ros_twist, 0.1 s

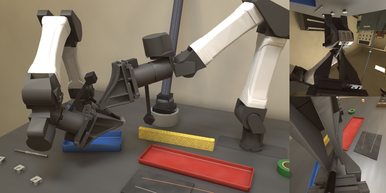R 285 -25 120, -53 72 -44, 81 59 -1, 19. L 306 -55 166, 70 -69 -20, 71 69 15, 21. Camera 911 331 456, -85 -38 -35, -41 91 0

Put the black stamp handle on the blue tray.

right_twist: {linear: {x: 0.000, y: 0.000, z: 0.000}, angular: {x: 0.00, y: 0.00, z: 0.00}}
right_gripper: {position: 0.009}
left_twist: {linear: {x: 0.003, y: -0.002, z: -0.004}, angular: {x: 0.00, y: 0.00, z: 0.00}}
left_gripper: {position: 0.000}
